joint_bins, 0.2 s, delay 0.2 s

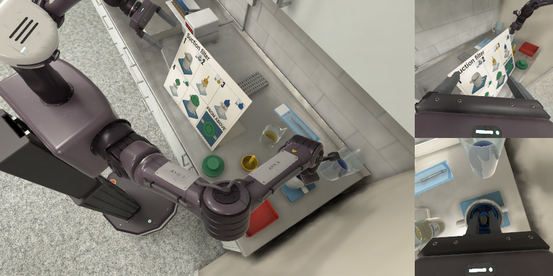R joints -12 114 -10 85 -51 13 -52, 474 -632 105, 31 -19 -93, -52 -85 0, 21. L joints 75 58 -42 121 -65 14 -90, 473 56 312, 32 -78 -54, -93 -35 -4, 110. Torso joints 733. Base. Camera 39 -499 900, 34 25 -91, 66 -75 4

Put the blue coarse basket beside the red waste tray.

136 137 129 126 118 138 127 0 128 128 128 128 128 128 128 255 128 128 128 128
